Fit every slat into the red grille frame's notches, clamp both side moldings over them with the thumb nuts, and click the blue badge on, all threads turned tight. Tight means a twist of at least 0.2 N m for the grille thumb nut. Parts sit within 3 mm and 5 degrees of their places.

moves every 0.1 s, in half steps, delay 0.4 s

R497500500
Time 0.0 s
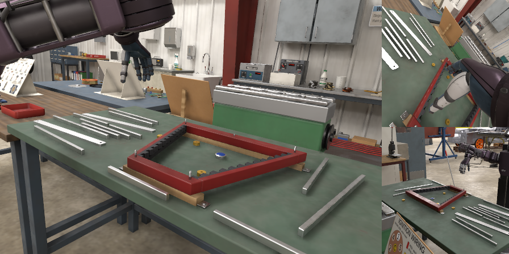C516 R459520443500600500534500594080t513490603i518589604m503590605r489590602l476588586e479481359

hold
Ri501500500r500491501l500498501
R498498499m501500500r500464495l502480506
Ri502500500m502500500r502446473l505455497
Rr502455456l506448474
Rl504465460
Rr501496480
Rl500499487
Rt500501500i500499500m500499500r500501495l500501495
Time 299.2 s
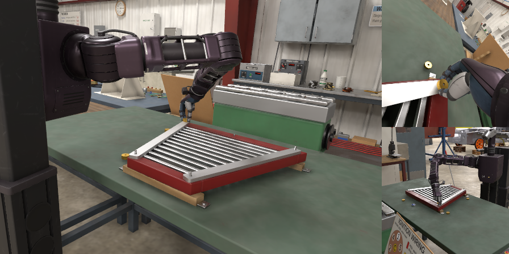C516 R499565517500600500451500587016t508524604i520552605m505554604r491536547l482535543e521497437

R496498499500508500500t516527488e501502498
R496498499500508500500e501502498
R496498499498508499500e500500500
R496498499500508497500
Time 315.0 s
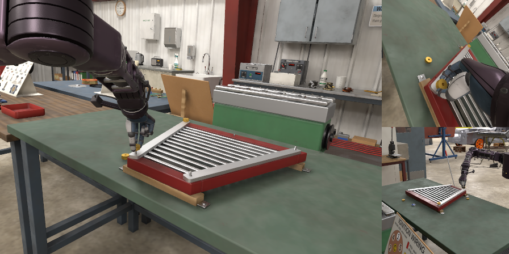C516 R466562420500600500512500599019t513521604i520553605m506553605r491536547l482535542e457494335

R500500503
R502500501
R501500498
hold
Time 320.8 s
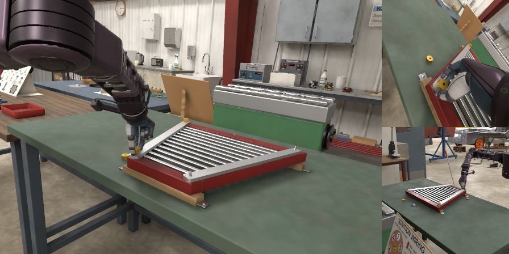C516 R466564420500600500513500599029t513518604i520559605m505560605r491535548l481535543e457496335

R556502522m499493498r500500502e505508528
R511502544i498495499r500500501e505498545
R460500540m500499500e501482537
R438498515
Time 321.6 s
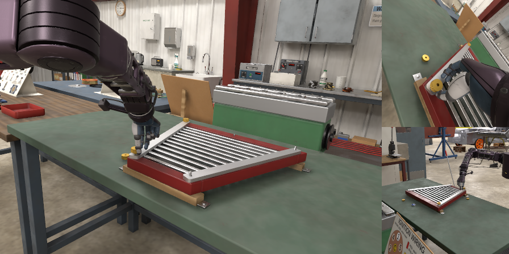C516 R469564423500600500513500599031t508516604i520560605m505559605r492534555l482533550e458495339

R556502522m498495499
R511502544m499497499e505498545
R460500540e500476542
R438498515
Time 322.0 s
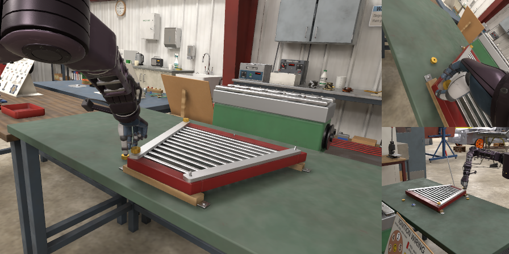C516 R464564417500600500512500599031t513519604i520560605m507565606r492534555l482533550e457493334

R439498479
R471496461t508507500
R536498462
R574502485t500501500
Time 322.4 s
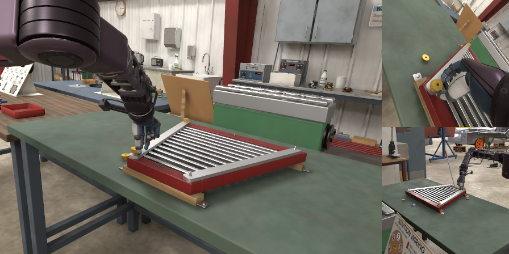C516 R469564423500600500513500599031t509516605i520560605m505560605r492534555l482533550e457493340

R557504520
R509502543e505502542
R459498542e500480542
R437498517e498482513
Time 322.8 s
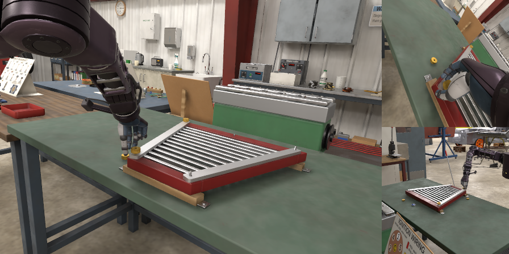C516 R464564417500600500512500599031t513519605i520560605m506565606r492534555l482533550e457491335

R440498480t505503500e497494473
R473496459t509508500e495500451
R536500462t503503499
R572502487t500501500
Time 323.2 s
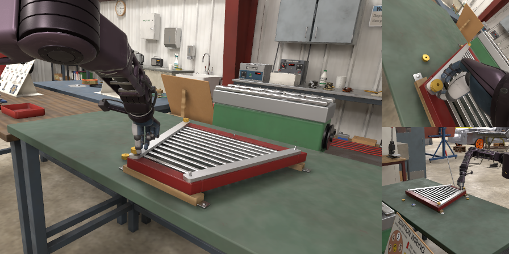C516 R469565422500600500513500599031t508516605i520560605m505560605r492534555l482533550e457492340

R557502523
R510502541
R460500540e500480539
R436498514e496470517
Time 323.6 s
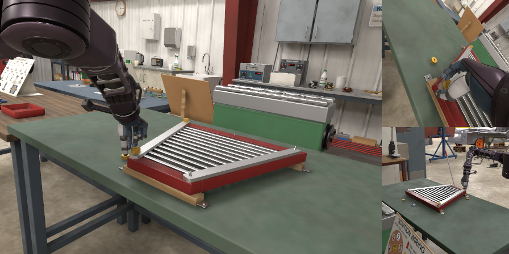C516 R464564417500600500512500599031t514519604i520560605m506565606r492534555l482533550e457492334

R439498479e495482479
R471498461t509507500e497508452
R536500462t503503499
R574502485
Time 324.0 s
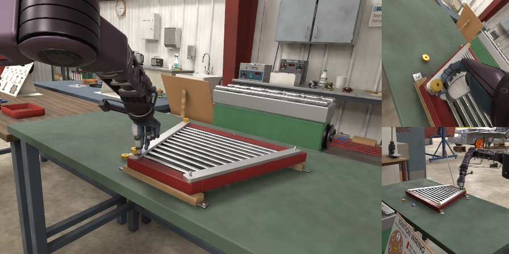C516 R469565422500600500513500599031t508516605i520560605m505560605r492534555l482533550e457493340

R557502523t499500500
R511502544
R460498540e500480539
R435498516e496468517
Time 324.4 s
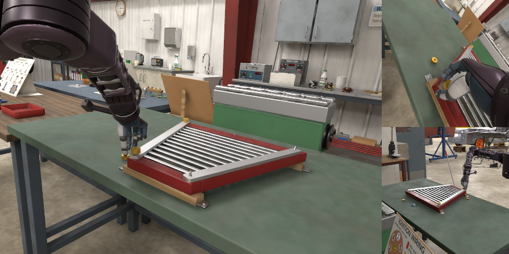C516 R464564417500600500512500599031t513519604i520560605m506566606r492534555l482533550e457492334

R439498479e494474484
R473498462t509507500e495494458
R536500462t503503500e499522453
R572502484t501501500
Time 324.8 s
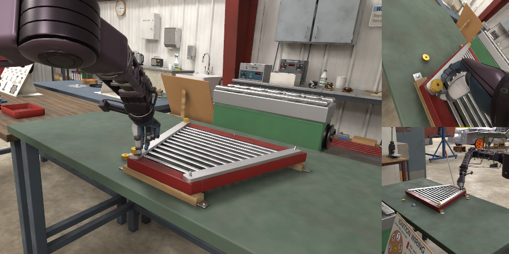C516 R469565423500600500513500599031t508516604i520560605m505560605r492534555l482533550e457493340

R557502520
R511502544
R460498540t499500500
R438496515
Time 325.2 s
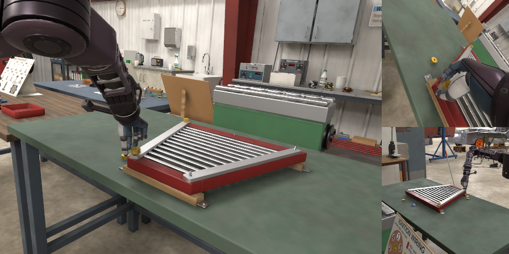C516 R464564417500600500512499599031t513519605i520560605m506565606r492534555l482533550e457492334

R439498479e494476484
R471498461t508507500e494484464
R535500464
R574500485t501501500
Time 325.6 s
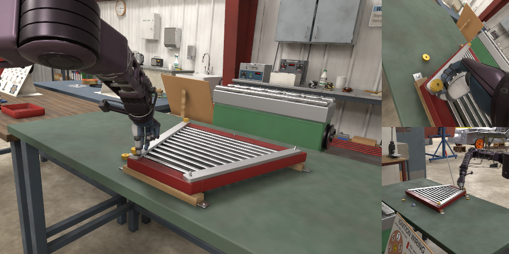C516 R469565423500600500513500599031t508516605i520560605m505560605r492534555l482533550e458494339

R557502520
R512502542
R459500542
R435498516e499488509
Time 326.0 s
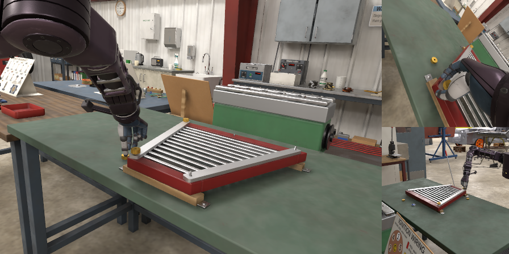C516 R464564417500600500512500599031t513519605i520560605m506565606r492534555l482533550e457491335

R439498479
R473496459t508508499
R536498462t503503499
R572500487t500501500
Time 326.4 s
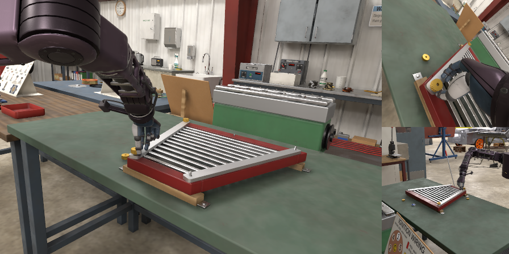C516 R469565423500600500513500599031t509516605i520560605m505560605r492534555l482533550e457493340

R557504523
R512504542e505502545
R460500540e500480542
R444496517e496472519
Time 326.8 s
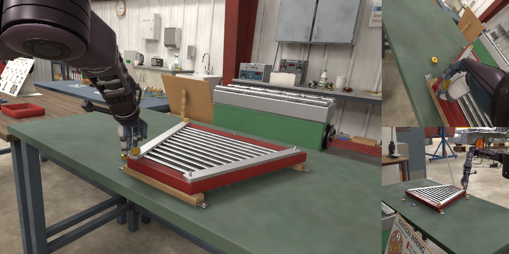C516 R464564417500600500512500599031t513519604i520560605m506566606r492534555l482533550e457492334

R470496491t505502500e496482492
R500498478t509507500
R511500484t506507499
Rt502503499
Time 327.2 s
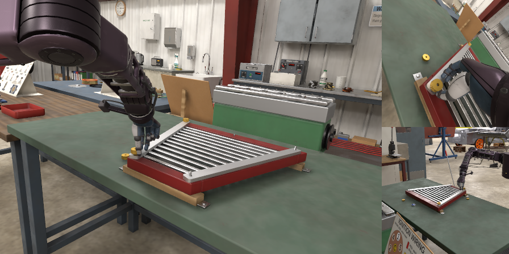C516 R469565422500600500513500599031t508516604i520560605m505560605r492534555l482533550e457493340

Rt499500500
hold
hold
hold
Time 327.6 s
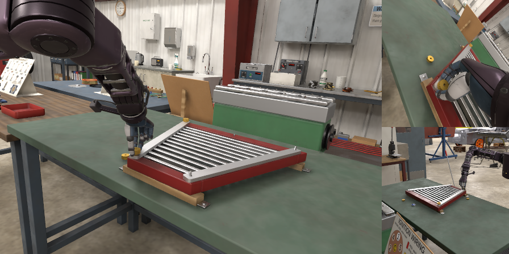C516 R466565420500600500512500599029t514519604i520560605m505560605r492534555l482533550e457491338

R475498490e499506480
R462496481e498508467
R505496479e498508474
R560500488
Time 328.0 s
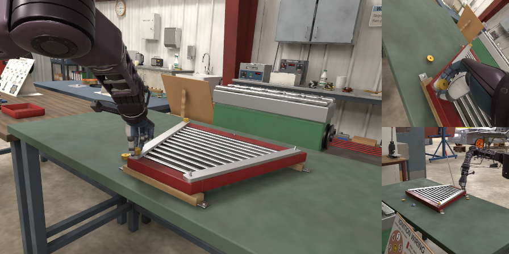C516 R466565420500600500513500599029t513519604i520560605m505560605r492534555l482533550e457491338

R559502517
R520502541m500495499
R469498542i499497500m500499500
R439498521i500499500e497470522
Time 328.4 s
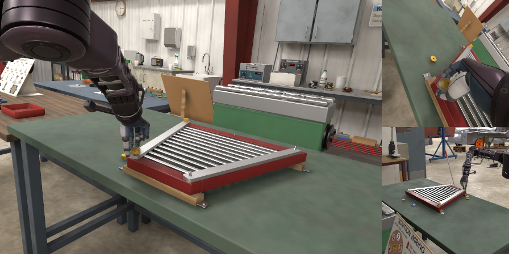C516 R465564417500600500512500599032t513519604i520561605m506566606r492534555l482533550e457492334

R439498487m500501500e494472491
R460496463t508507500
R525498461t503504500i500501500e499520453
R572500477t501501500
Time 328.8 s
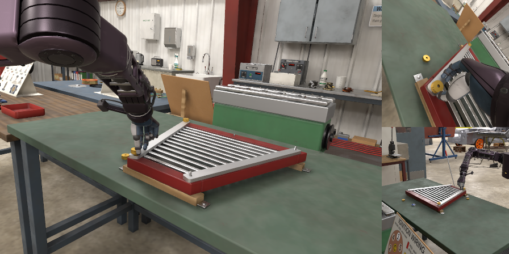C516 R468565423500600500513500599032t506515604i520560605m505559605r492534555l482533550e458494339

R564504513
R520504541i499495500m499495499
R467500543m500499500
R438496523e497472522
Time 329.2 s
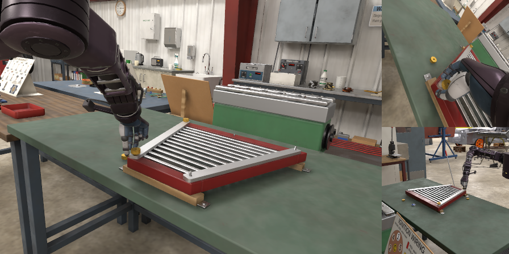C516 R465564417500600500512500599032t513519604i520561605m506566606r492534555l482533550e457492335

R439496487e494472491
R463496462t507507500e494484464
R523500460
R571502479t500501500
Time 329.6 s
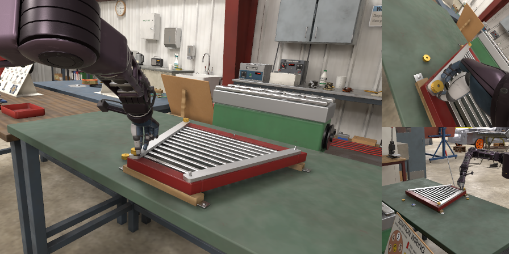C516 R468565422500600500513500599033t507514604i520560606m505560605r492534555l482533550e458494339

R563502515
R521502539m499495499
R469500542i499497499m500499500
R438498523i499500500e499488519
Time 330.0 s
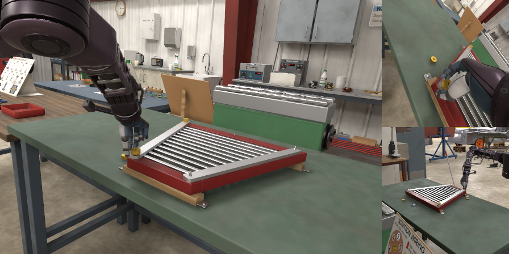C516 R465564417500600500512499599032t513519605i521561606m507566606r492534555l482533550e457491335

R439498487
R463498462t508507500
R525500461
R570500480t501501500
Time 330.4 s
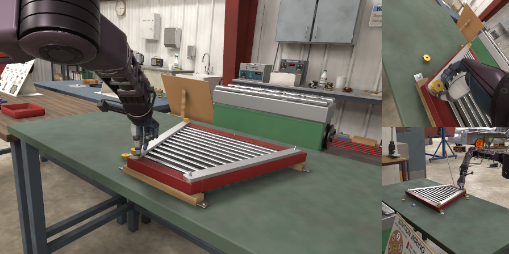C516 R468565422500600500513500599032t507515604i520560605m505560605r492534555l482533550e457493340

R563502515
R523502540i499495499m499494498
R470500543m499498500e502486543
R438498523i500499500m499500500e498478520
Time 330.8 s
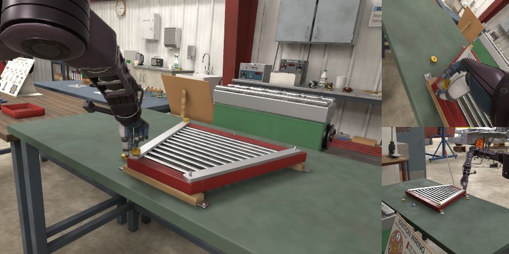C516 R465565417500600500512500599032t513519605i520561606m507567607r492534555l482533550e457492335

R439496487m500501500e497494476
R461498461t508507500e496504453
R524500458
R571502479t500501500
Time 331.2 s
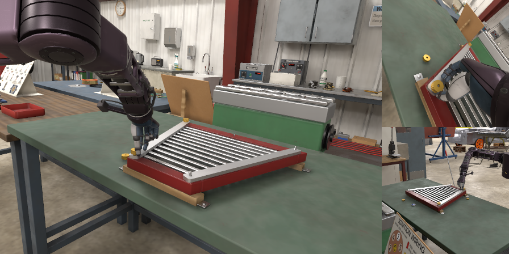C516 R468565422500600500513500599033t508514605i520560605m505559605r492534555l482533550e457493340

R563502515
R523502540m499494499
R470500543m500498500e502484543
R438498523e497470525
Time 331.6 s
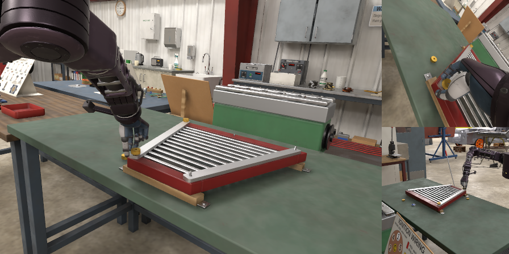C516 R465565417500600500512500599033t513519605i520561606m507567606r492534555l482533550e457493334

R436498487e494472491
R460498463t508507500e495490462
R525498461t503503499m500501500e499520453
R572500477t501501500
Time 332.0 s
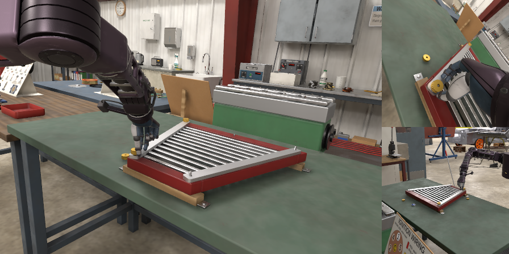C516 R468565422500600500513500599033t507514605i520560606m505560605r492534555l482533550e458494339

R561502513m499496499
R522502542m499495499
R469500544
R438498523e497472522
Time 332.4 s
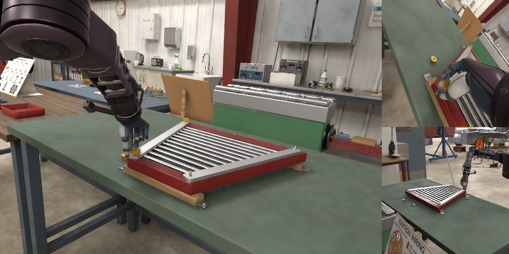C516 R465565417500600500512500599032t513519604i520561606m507567606r492534555l482533550e457492335

R437498485m500500501e495476487
R461496461t508508500e494484464
R524498458t503504499m500501500
R571500479t500501500
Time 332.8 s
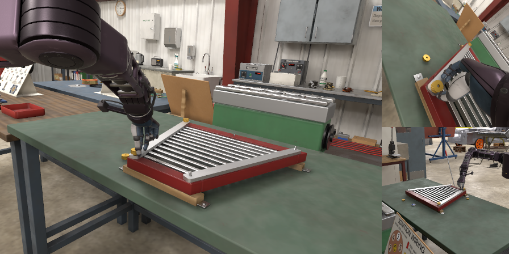C516 R468565423500600500513500599033t507514605i520560606m505560605r492534555l482533550e458495339

R563504515m499495498
R526502540t499499500i498496499m499494498
R470500543m500498500
R438498523e499488519
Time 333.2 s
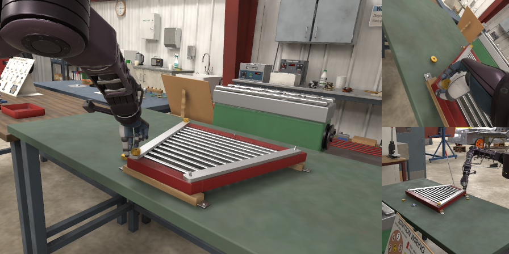C516 R465565417500600500512500599032t514520604i520560606m506567607r492534555l482533550e457491335

R439498487e498494479
R461496461t509507500m500501500e495496458
R523498460t504504500
R570500480t501501500
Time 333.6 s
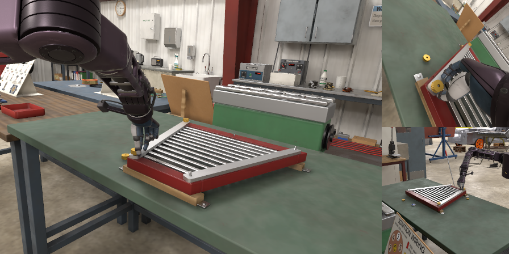C516 R468565422500600500513500599032t505515604i520560605m505560605r492534555l482533550e457493340

R565502516m499495499
R527502541m499494499
R470500543m500498500
R442498523
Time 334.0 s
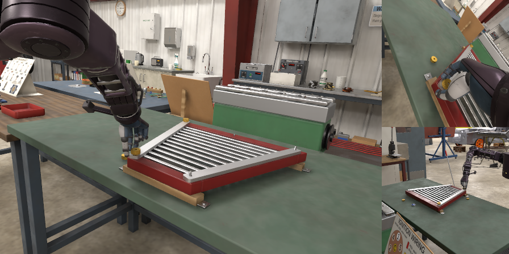C516 R465565417500600500512500599032t513519604i520560605m506567606r492534555l482533550e457492335

R462496495e498494489
R490498479t512504501e499510473
R510498482t508507500
Rt502502500
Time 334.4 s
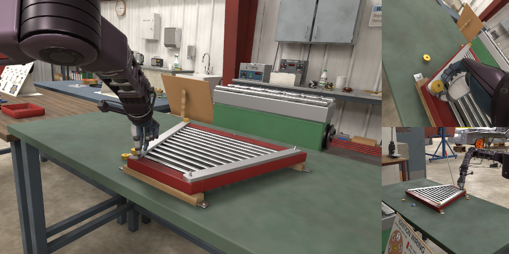C516 R468565423500600500513500599031t505516604i520560605m505560605r492534555l482533550e458493340

Rt500501500
Rt498500500
hold
hold
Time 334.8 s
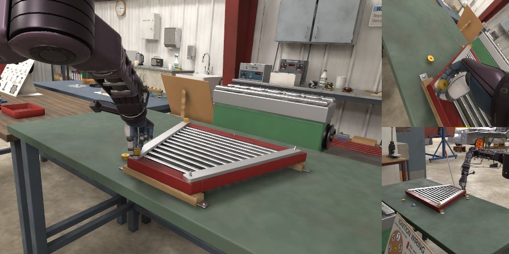C516 R466565420500600500512500599028t514519605i520560605m505560605r492534555l482533550e457493337

R498500499
Rt500505500i500496500m500495500
hold
Rt500505500i500496500m500495500
Rt500500499i500496500m500495500
Ri500496500m500499500
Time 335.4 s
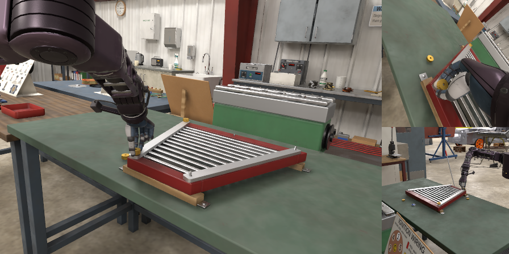C516 R466565420500600500513500599028t513519605i520560605m505560605r492534555l482533550e457493337

Rt500502499i500500499m500499499
Rt501513497i499496498m500495497r500500499l500500499
R497498500t502523493i499492497m500490495r500500497l500500498
Rt502521494m500490496l501500498
Rl501501498
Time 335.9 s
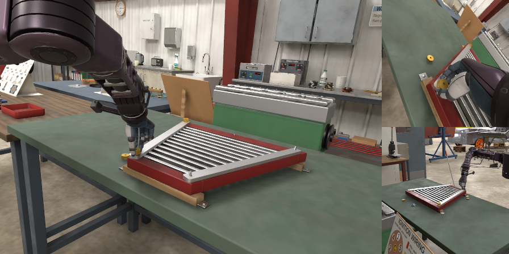C516 R466565420500600500513500599021t513521604i520555605m505555606r492534555l482533550e457493337

Ri498491498r500500498l501501498
Rt503520493m499490496r500500498
Rr500500498l500500498
Rt504521493i499490497m499489496r500500498l500500498
Rt504522492r500500498
Rr500501498l500500498
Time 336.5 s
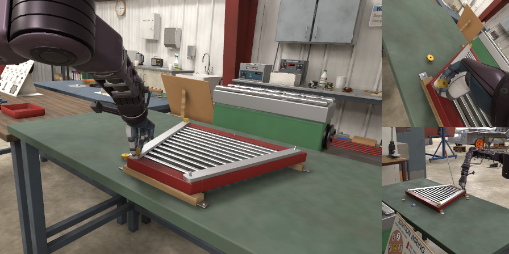C516 R466565419500600500513500599018t512524604i520555605m506555605r492534552l482534547e457493336

R496498502500508500500t504523491m499489495r500501498
R496498502500520500500t504525490i498489496m499488495l500501499
R496498502500528500500t505527489i498488496m499487494r500501499l500501499
R496498502500530500500
R499498502500530500500t505524491i498490497m500488495
R499498502501528498500t503519494i499494498m500490496r500501499
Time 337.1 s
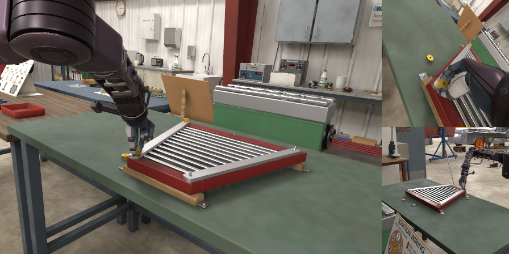C516 R466565419500600500514500599018t512524604i520554605m505554605r492534548l482534544e457493337

R499498502501526498500t504521492i499493497m500489495
R499498502500522500500t505524491i499491497m500487494
R500500500500520500500t506527489i498490496m500485493
R500498500498520499500i498491497m499485493
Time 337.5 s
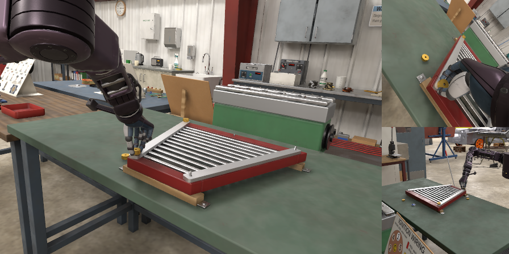C516 R466565420500600500533500594016t512524604i520553605m505554605r492535548l482535543e457493337

R500498500498518499500t508526489
R502498501500514500500m498484493
R500498500500510500500e500496507
R500498500500508500500
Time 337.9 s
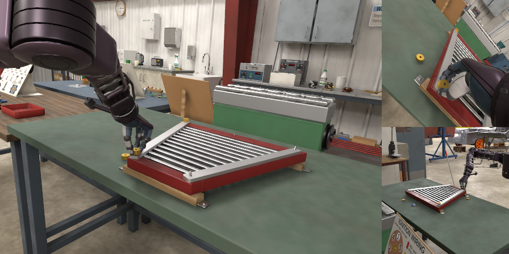C516 R466565420500600501548500588016t510525604i520552604m506555605r492536547l482535543e458495337

R502498501498506499500
R502498501500508500500t509526489
R502498501500508500500
R500498500500508500500
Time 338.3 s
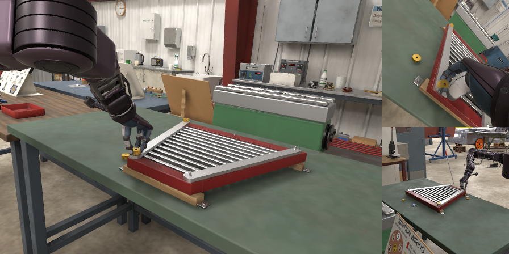C516 R466565420500600501556500583016t510525604i520552604m506555606r492536547l482535543e458496337

R500498500498508499500
R502498501498508499500
R502498501500508500500t509526489m499484492
R502498501500506500500
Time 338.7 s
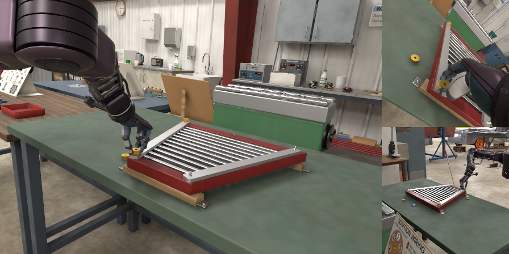C516 R466565420500600501560499580016t511525604i520552604m506555606r492536547l482535543e458496338

R502498501500506500500
R502498501498508499500
R500498500498508499500t510527489
R500498500500508500500
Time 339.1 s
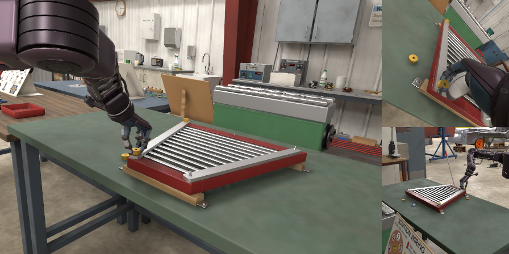C516 R466565420500600501564500577016t511525604i520552604m506555606r492536547l482535543e458496339

R502498501500508500500
R500498500500508500500
R500498500500510500500
R500498500498516499500
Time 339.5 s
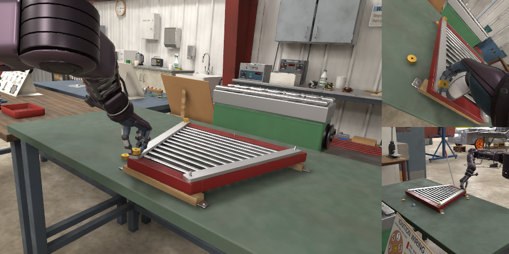C516 R466565420500600500567500574016t511525604i520552604m507555605r492536547l482535543e458497339

R502498501498520499500
R502498501500520500500
R500498500500518500500
R501498498498514499500
